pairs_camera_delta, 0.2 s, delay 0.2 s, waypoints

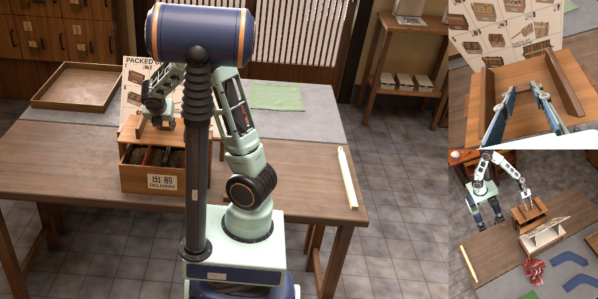R -215 -87 1608, 1 30 96, 100 8 -3, 39. Base. Camera 1931, 5 -82 -58

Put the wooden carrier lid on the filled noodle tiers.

position x=-1 y=+18 z=+12 rotation rx=+0.0 ry=+0.3 rz=+0.2 grip=-10 | base forward=+0 left=+0 turn_left=+0.0
